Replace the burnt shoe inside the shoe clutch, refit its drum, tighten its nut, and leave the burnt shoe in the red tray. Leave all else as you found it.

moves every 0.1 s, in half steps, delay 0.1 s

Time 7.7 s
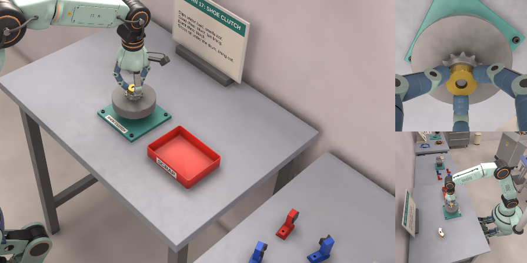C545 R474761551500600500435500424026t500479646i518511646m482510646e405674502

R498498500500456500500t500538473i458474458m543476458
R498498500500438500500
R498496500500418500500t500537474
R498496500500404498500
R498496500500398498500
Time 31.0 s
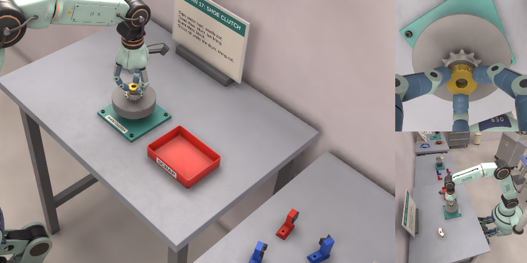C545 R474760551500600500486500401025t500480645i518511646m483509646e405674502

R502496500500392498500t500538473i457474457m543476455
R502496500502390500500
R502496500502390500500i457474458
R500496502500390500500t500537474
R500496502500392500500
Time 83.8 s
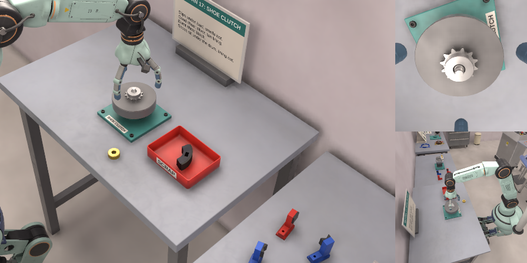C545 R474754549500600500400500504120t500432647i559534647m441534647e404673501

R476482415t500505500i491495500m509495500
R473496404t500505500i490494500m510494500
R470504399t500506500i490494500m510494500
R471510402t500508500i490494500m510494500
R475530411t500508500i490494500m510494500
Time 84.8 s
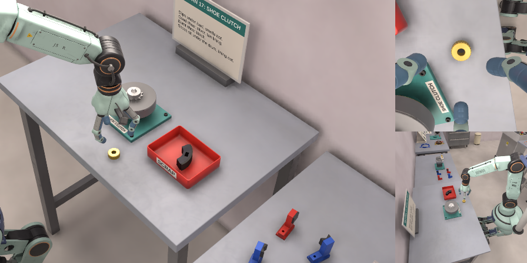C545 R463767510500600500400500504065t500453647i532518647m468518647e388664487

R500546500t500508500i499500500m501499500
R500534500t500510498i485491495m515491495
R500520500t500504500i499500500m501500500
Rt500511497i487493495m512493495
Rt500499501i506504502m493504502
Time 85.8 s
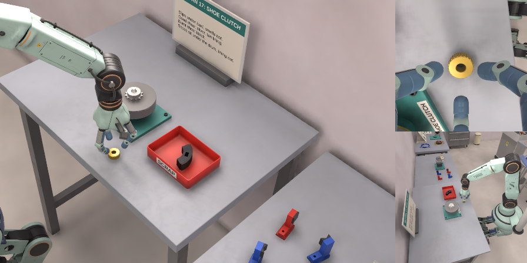C545 R463778510500600500400500504040t500471647i524514647m476514647e393666489

R500534500t500506500i495497500
R500528500t500506500i495497500m504497500
R500522500t500506500i495497500m505497500
R500512500t500506500i495497500m505497500
Rt500508497i489494495m511494495
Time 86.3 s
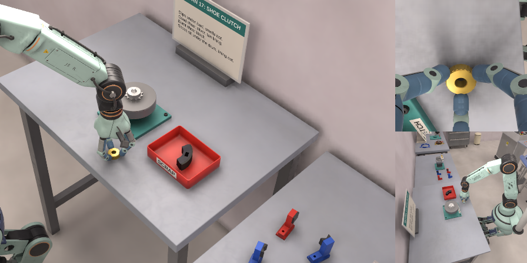C545 R463786510500600500400500504029t500478647i519511647m480512647e398668490

Rt500523486i470483479m530483479
Rt500536474i458476459m543475460
Rt500539471i456475453m545474454
Rt500537473i456475455m544474455
hold
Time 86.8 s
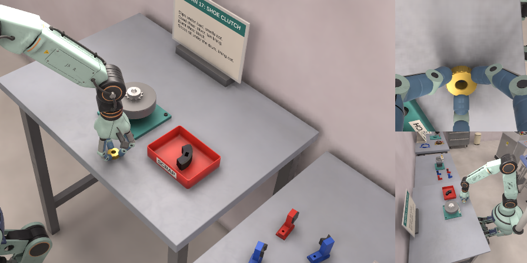C545 R463786510500600500400500504024t500481645i517511646m482511646e398668490

hold
R500484500t500536474
R500466500
R500446500500496500500
R500432500500490500500
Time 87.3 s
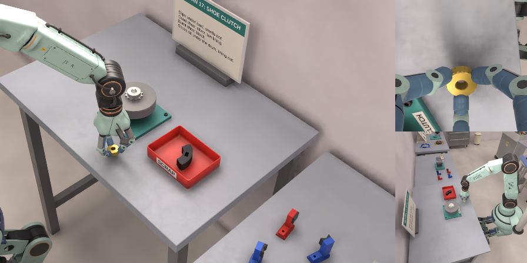C545 R463781510500600500400500504024t500481645i517511646m481511646e396667489

R501416504500484500500
R504406516500480500500
R509410537500478500500
R518426560500478500500
R525448581500478502500
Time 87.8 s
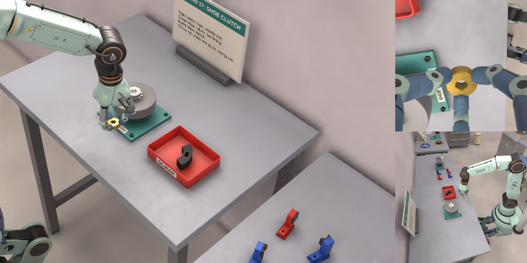C545 R464758515501600500401501487024t500481645i517511646m481511646e387664487

R526470591500478502500i457473455m545475454
R526484591500478500500
R525490589502480500500
R523494578502484500500
R520498567502486500500
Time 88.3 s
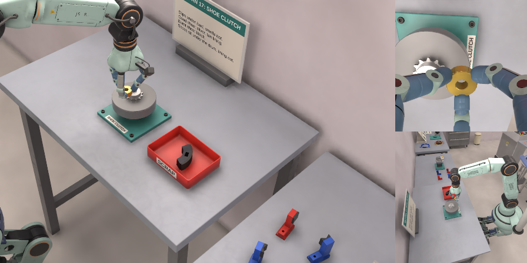C545 R471751539500600499405500468024t500481645i517510646m482511646e397668494

R514506551502488499500
R511516538500492498500
R507520522
R502520509
R500512500
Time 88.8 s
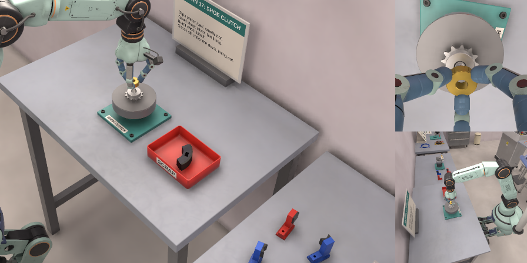C545 R474755551500600499408500461024t500481645i517510646m482512646e404673501

Rt500536475i456475456m544474455
hold
hold
R502504500
R502508500502498500500
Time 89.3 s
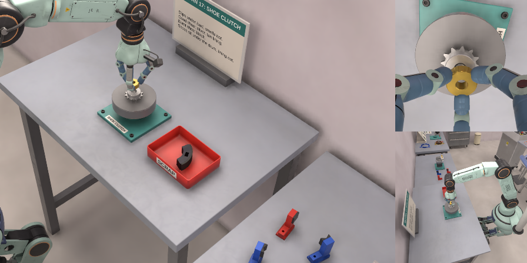C545 R474756550500600500408500461024t500481645i517510646m482511646e404673501

R502512500
R502510500500500500500
R500510500
R500510500
Ri456475455m544474454
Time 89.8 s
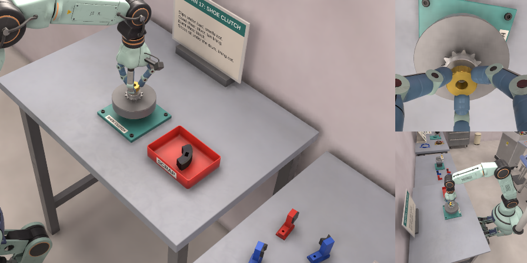C545 R474759551500600500408500460024t500481645i517510646m482511646e405674502

hold
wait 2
R500500500500544500500
R500500498500588500500
R499502498500604500500
R499502498500602500500
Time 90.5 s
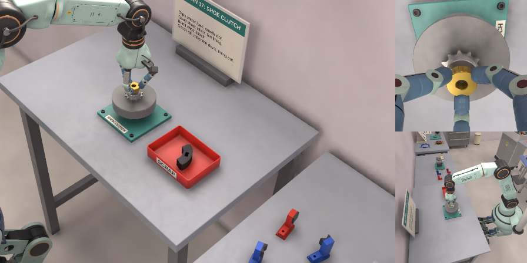C545 R474759550500600500400500491024t500481645i517510646m482511646e405674502

R498500500500604500500
R498500500500604502500
R498502500500604502500
R498502500498606501500
R498500500498602500500
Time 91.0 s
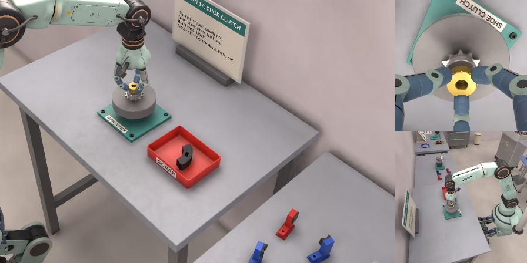C545 R474759550500600501437499578024t500481645i517510646m482511646e405674501

R498500500500604500500
R498500501500606500500
R498500501500604502500
R498500501500604502500
R498500501500602502500
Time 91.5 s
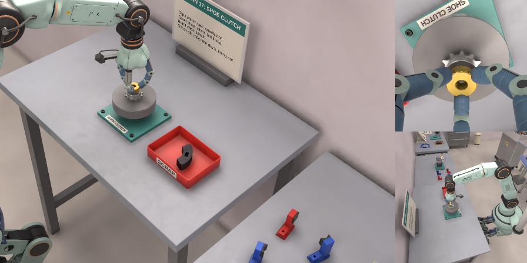C545 R474759550500600500529500596024t500481645i517510646m482511646e405673501

R500500502500602500500
R500500502500606500500
R500500502500606502500
R500500502500606502500
R500500502500604500500
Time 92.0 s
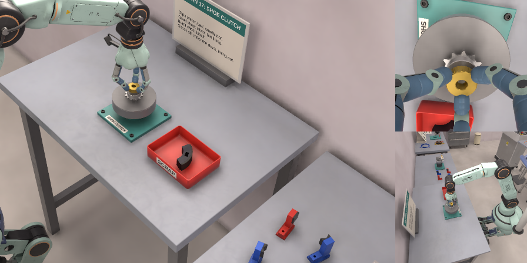C545 R474759551500600500595500530024t500481645i517510646m482511646e405674502

R500500502500602500500
R501500502501602502500t500535476
R502500500501604502500
R502500500500602500500
R502500500500602500500
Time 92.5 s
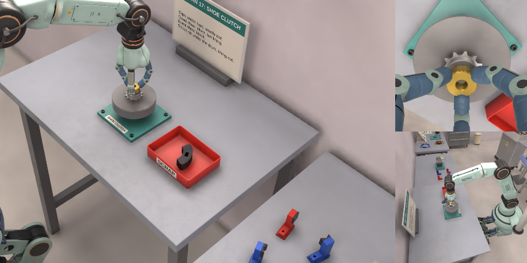C545 R474759551500600500578500437024t500481645i517510646m482511646e405674502

R502500500500602500500
R502500500500606500500
R502500500500606500500
R502500499500604500500
R502500499500602500500
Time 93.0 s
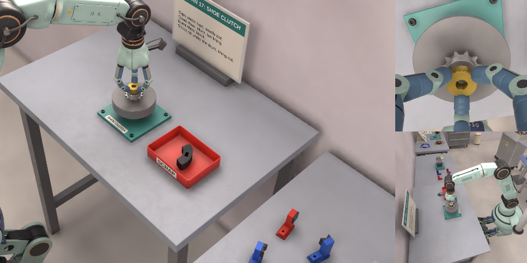C545 R474759551500600500492500400024t500481645i517510646m482511646e405674502

R500500498502596500500
R500500498502562500500
R500500498500522500500
hold
hold
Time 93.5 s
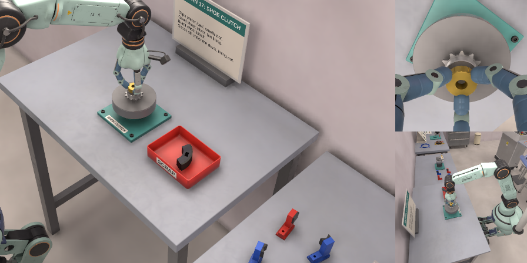C545 R474760551500600500433500426024t500481645i517510646m482511646e405674502

R500500500500498500500t500528484i462480469m537479469
R500500500500496500500t500510496i485492493m515492493
R500500500500490500500t500499500i501500500m499500500
R500500500500480500500t500497500i503501500m498501500
R500502500500446500500t500496500i504502500m497503500
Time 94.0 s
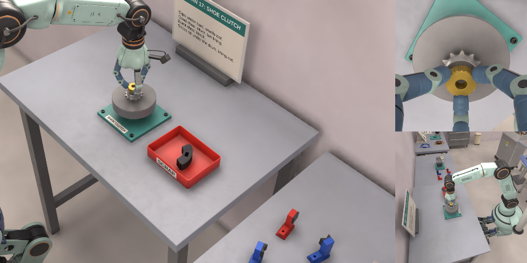C545 R474759551500600500437500422028t500478646i518511647m480511647e405674502

R500502500500410500500t500493500i507503500m496504500
R498500500500392498500t500493500m496503500
R498500500502390499500t500497500i503502500m497501500
R500500500502390500500m499500500
R502500500500390500500
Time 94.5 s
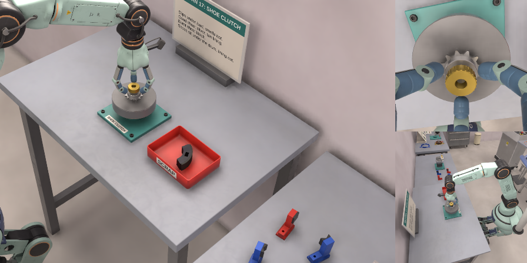C545 R474760551500600500518500402042t500471646i525515647m475515647e405674502

R500500500500388500500
R498500500500392500500i500499500
R500500500500390498500
R500500500500388498500
R500500500500388500500
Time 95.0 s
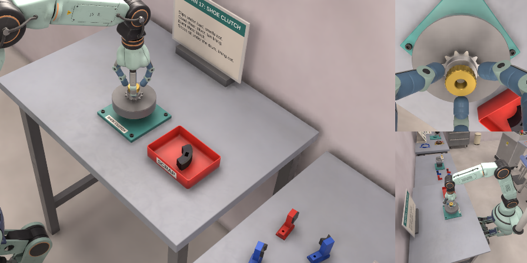C545 R474760551501600500594500465041t500472646i525514647m475515647e405674502

R500500500500388500500
R500500500500392500500
R500500500500390500500
R500500500500392500500
R500500500500392500500
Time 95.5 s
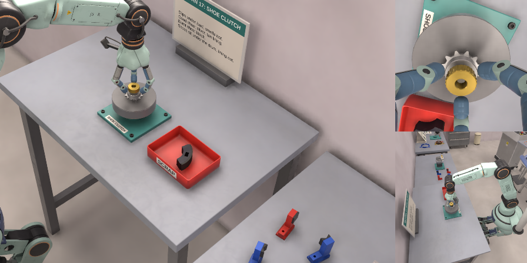C545 R474760551500600500577500564041t500472646i525514647m475515647e405674502

R500500500500392500500
R500500500500390498500
R500500500500390498500
R500500500500390500500
R500500502500390500500
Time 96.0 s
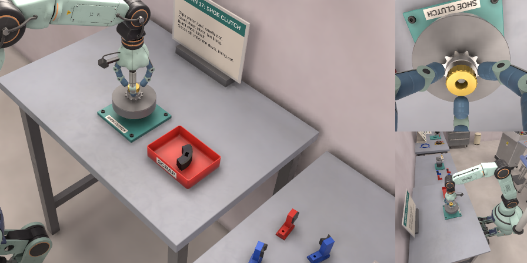C545 R474760551500600500485500599041t500472646i525514647m475515647e405674502

R500500500500392500500
R500500500500390500500
R500500500500390498500
R500500500500390498500
R500500500500390500500
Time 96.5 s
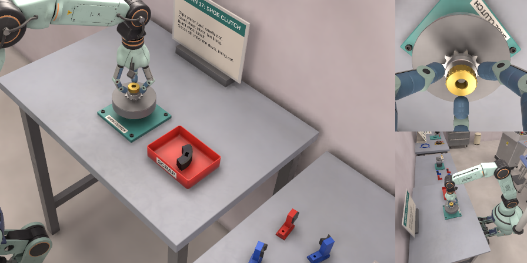C545 R474760551500600500408500539041t500472646i525514647m475515647e405674502

R500500500500390500500
R500500500500400498500
R500500500500436498500
R500500500500476500500
R500500500
